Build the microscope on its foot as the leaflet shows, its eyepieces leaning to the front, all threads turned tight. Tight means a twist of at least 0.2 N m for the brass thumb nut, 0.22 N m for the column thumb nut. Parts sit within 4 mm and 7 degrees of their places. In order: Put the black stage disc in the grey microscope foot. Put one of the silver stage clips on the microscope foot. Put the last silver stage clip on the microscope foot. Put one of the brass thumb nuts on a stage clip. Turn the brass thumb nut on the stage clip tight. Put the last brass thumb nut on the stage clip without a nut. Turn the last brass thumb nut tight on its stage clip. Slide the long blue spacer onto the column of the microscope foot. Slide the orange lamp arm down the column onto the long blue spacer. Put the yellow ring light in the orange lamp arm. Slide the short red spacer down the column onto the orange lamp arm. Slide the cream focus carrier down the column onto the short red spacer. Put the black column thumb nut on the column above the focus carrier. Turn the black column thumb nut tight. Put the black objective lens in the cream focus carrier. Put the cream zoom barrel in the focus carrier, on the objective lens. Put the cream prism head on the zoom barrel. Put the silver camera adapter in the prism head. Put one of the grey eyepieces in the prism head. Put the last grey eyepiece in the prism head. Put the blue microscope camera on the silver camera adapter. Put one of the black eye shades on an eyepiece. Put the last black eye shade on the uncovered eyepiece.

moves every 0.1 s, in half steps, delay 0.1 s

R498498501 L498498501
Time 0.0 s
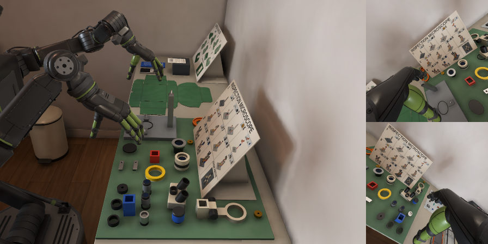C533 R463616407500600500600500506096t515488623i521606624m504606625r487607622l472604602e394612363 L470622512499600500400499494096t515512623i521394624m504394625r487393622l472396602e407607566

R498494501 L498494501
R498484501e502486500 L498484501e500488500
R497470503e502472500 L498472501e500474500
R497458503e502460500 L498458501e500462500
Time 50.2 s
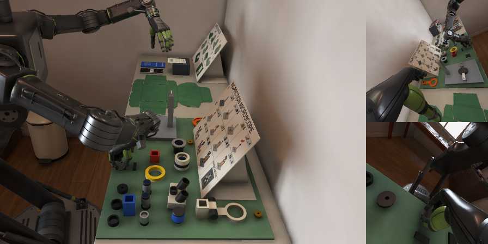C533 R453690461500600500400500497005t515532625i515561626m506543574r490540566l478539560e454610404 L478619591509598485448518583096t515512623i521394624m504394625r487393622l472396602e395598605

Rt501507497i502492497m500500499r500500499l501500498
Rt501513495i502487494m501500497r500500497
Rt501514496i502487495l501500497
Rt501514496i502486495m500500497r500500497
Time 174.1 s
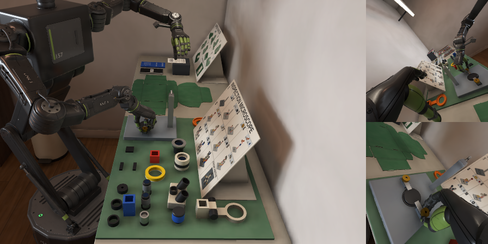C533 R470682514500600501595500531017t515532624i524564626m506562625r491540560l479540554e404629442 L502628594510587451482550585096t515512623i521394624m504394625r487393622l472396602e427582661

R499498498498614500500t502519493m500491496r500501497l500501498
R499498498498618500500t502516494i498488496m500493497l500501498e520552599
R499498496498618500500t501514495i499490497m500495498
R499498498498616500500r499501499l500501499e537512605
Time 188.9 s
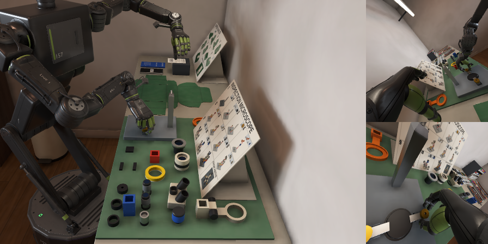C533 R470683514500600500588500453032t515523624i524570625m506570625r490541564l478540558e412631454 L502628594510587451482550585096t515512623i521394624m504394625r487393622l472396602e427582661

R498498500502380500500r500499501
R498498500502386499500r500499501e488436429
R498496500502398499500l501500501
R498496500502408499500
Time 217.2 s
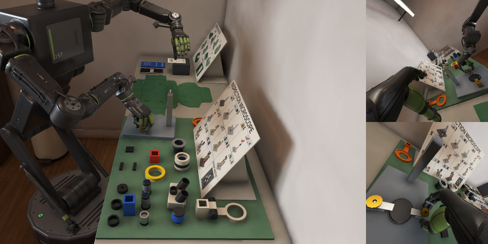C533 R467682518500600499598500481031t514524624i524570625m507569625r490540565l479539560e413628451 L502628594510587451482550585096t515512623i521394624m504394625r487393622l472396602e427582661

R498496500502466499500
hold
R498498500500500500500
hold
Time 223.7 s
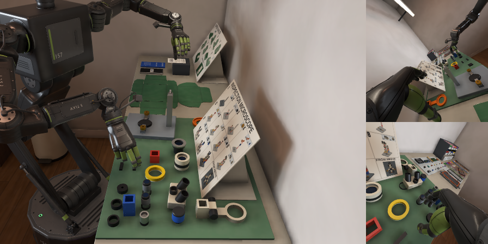C533 R467668441523597508538499408052t515513624i524580625m507580625r490540566l478539559e378621420 L502628594510587451482550585096t515512623i521394624m504394625r487393622l472396602e427582661

R493494379508538473500e447492481
R493498388506536473500e458492486
R495510417503528480500
R495522450501516488500
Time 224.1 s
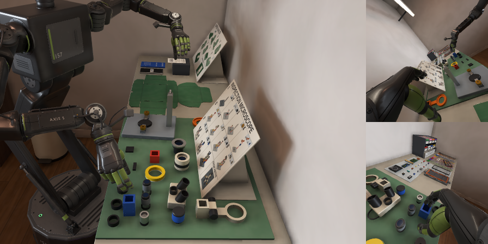C533 R467668414544590504511500401052t515513624i524580625m507580625r490540566l478539559e369620417 L502628594510587451482550585096t515512623i521394624m504394625r487393622l472396602e427582661

R497522479501506494500
R497510493500502498500
hold
R498498501
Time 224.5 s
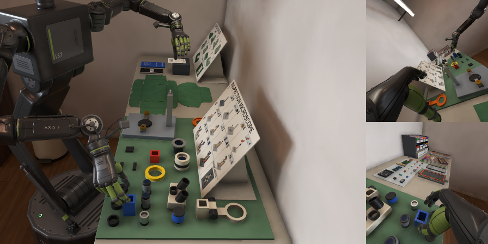C533 R467671411547588503508500400052t515513624i524580625m507580625r490540566l478539559e368621417 L502628594510587451482550585096t515512623i521394624m504394625r487393622l472396602e427582661

hold
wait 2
R500496502
hold
R498498501
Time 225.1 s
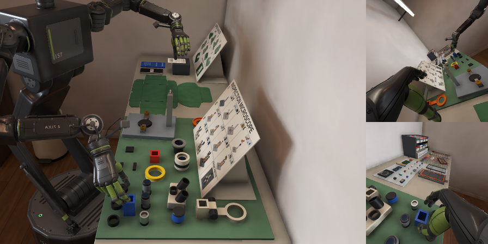C533 R467670412547588503508500400052t515513624i524580625m507580625r490540566l478539559e368621417 L502628594510587451482550585096t515512623i521394624m504394625r487393622l472396602e427582661

hold
hold
R500520498500500498500
R505542497500498498500
R505548497
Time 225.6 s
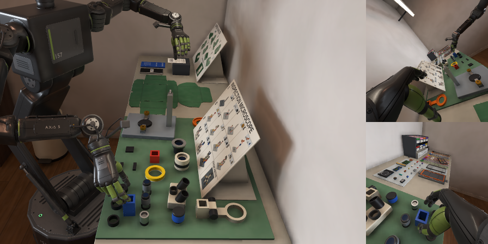C533 R468675412547588504508500400052t515513624i524580625m507580625r490540566l478539559e368623418 L502628594510587451482550585096t515512623i521394624m504394625r487393622l472396602e427582661

R500540498
R498524500
hold
hold
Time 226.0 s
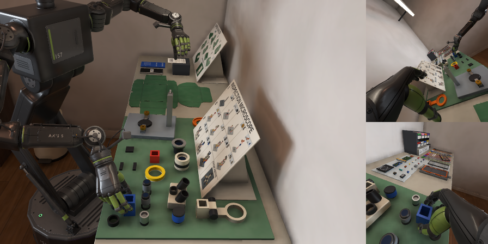C533 R468681412547588504509500400052t515513624i524580625m507580625r490540566l478539559e369626420 L502628594510587451482550585096t515512623i521394624m504394625r487393622l472396602e427582661

Rt500507500i500494500m500494500
Rt500513500i500488500m500488500
Ri500488500m500488500
Ri500493500
Rt500506498i499499499m499498498r500500499l500500499
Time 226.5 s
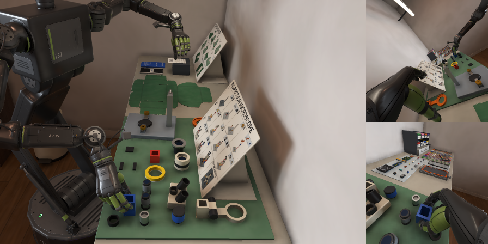C533 R468681411547588504509500400034t515522625i524570626m507570626r490540566l478539559e369626420 L502628594510587451482550585096t515512623i521394624m504394625r487393622l472396602e427582661

Rt501517495i499495498m499494497r500500497l501501498
Rt503527491i498489497m499489495l501501497
Ri499488497r500500497
Rt502526492i499485496m500485495r500500497l501500498
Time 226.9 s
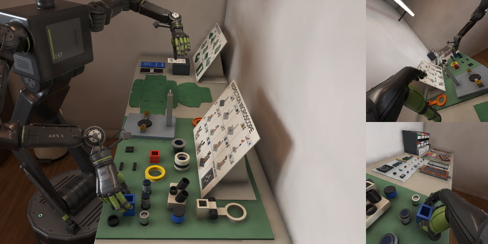C533 R468681412547588504509500400031t515525624i523571625m506571625r490540563l479540557e369626420 L502628594510587451482550585096t515512623i521394624m504394625r487393622l472396602e427582661

Rr500500497l500500498
Rr500500497l500500498
Rr500500497l500500498
hold
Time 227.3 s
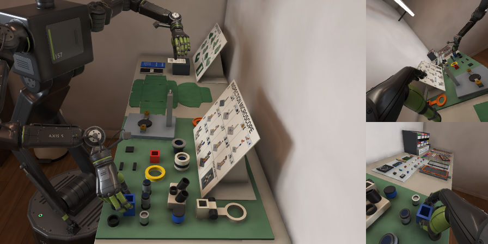C533 R468681412547588504509500400031t515524624i524570625m507570625r490540560l479540554e369626420 L502628594510587451482550585096t515512623i521394624m504394625r487393622l472396602e427582661

R498494500r500501497l500501498
R496472499
R496448499e497476487
R498434501r500501499l500501499e497470485
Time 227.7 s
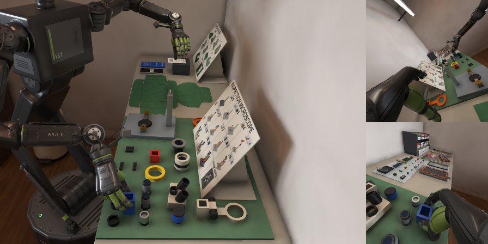C533 R468674412547588504508500400031t515524624i524570625m507570625r490541557l478541552e368623418 L502628594510587451482550585096t515512623i521394624m504394625r487393622l472396602e427582661

R500432510500498500500e499472485
R505438532500488500500
R513448560500478500500r499501499l500501499
R519454587500468500500
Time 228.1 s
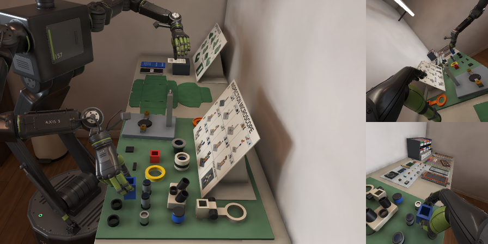C533 R470662421546588509520500402031t515524624i524570625m507570625r490542556l478542551e369619416 L502628594510587451482550585096t515512623i521394624m504394625r487393622l472396602e427582661

R523456604500462500500
R526458611502460500500e534492506
R526456611502462500500e539490507
R526458611500462500500e545492510
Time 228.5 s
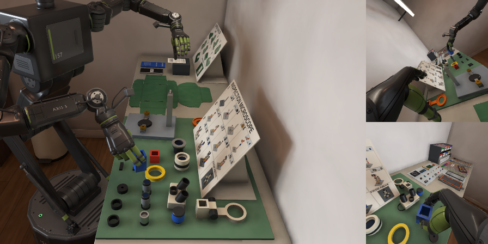C533 R476653445542588522547500412031t515524624i524570625m507570625r490542556l478542551e376618418 L502628594510587451482550585096t515512623i521394624m504394625r487393622l472396602e427582661

R526458611500460498500e550496516
R526456611502460499500e552492516
R524458610502460500500e559488522
R524458610500460500500e562486527
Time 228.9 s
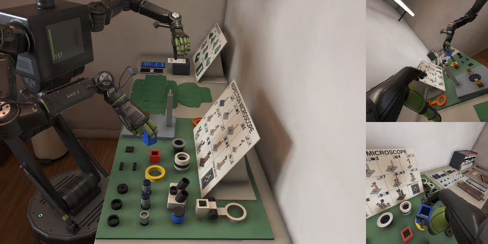C533 R481645467535588532568500427031t515524624i524570625m507570625r490542556l478542551e388616422 L502628594510587451482550585096t515512623i521394624m504394625r487393622l472396602e427582661

R526458609500460500500e565486531
R526456609502460500500e566484536
R526456611502460500500e567480540
R526456611500460498500e567478546
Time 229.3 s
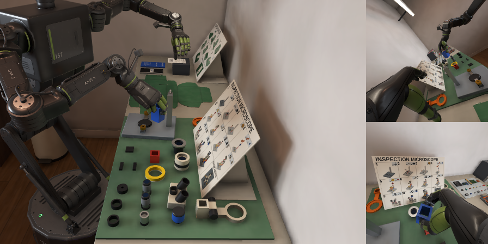C533 R487636491523588541587500450031t515524624i524570625m507570625r490542556l478542551e402612429 L502628594510587451482550585096t515512623i521394624m504394625r487393622l472396602e427582661

R526458611500462500500e568476553
R525456613502462500500e566474559
R526458611502460500500e563472564
R525464606500462498500e556474566
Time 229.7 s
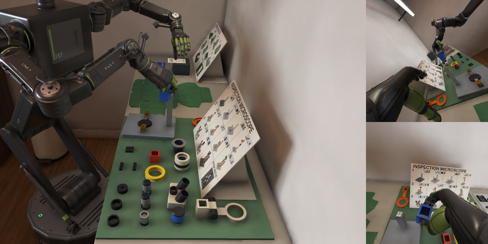C533 R493627519508588546598501481031t515524624i524570625m507570625r490542556l478542551e416606441 L502628594510587451482550585096t515512623i521394624m504394625r487393622l472396602e427582661

R521476595500466498500
R514500565500478498500
R504518534500488500500
R500516510
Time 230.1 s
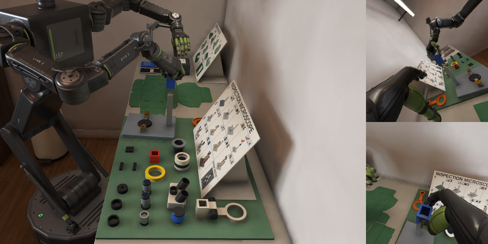C533 R496628532501589546600501496031t515524624i524570625m507570625r490542556l478542551e423605451 L502628594510587451482550585096t515512623i521394624m504394625r487393622l472396602e427582661

hold
R497498497502500499500
R496498499
hold
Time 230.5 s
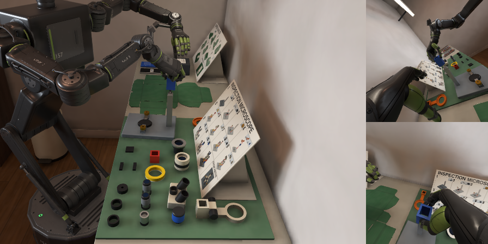C533 R496628531501588547600500496031t515524624i524570625m507570625r490542556l478542551e423606451 L502628594510587451482550585096t515512623i521394624m504394625r487393622l472396602e427582661

hold
R498502501500502500500
R498506501
R498508501
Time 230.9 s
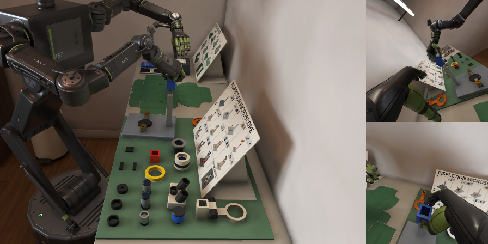C533 R496629532502588547600501495031t515524624i524570625m507570625r490542556l478542551e423606452 L502628594510587451482550585096t515512623i521394624m504394625r487393622l472396602e427582661

R498506500
R498506500
R498508500
R496510499
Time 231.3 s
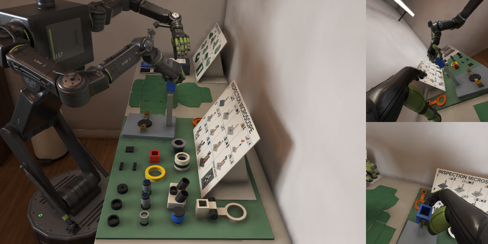C533 R496631532502588547600501496031t515524624i524570625m507570625r490542556l478542551e423608452 L502628594510587451482550585096t515512623i521394624m504394625r487393622l472396602e427582661

R497508497t503526492r500501500
R497508497
R496508499
R496508499
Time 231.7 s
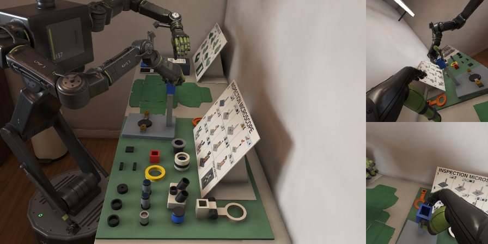C533 R496634532502588547600501495031t515524624i524570625m507570625r490543556l478542551e422609452 L502628594510587451482550585096t515512623i521394624m504394625r487393622l472396602e427582661

R498508500
R498508500
R496508499
R496508499
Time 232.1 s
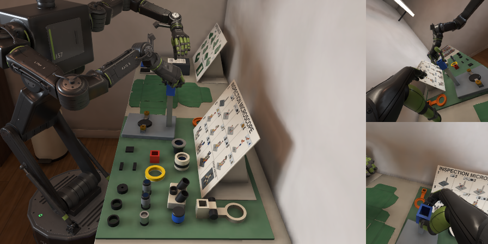C533 R496636532502588547600501496031t516524624i524570625m507570625r490543556l478542551e422610452 L502628594510587451482550585096t515512623i521394624m504394625r487393622l472396602e427582661

R498508500
R498506500
hold
hold
